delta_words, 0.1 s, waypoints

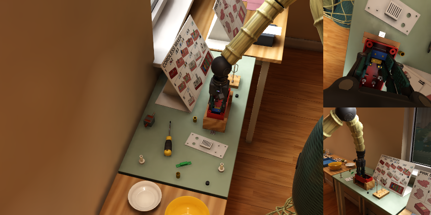R 208 1286 1165, -1 100 -6, -96 1 28, 37. Base. Camera 1393, -3 74 67, 100 4 0

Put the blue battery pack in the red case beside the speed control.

R left 1 down 1 away 1 tipaway 0 open 10 B500500500
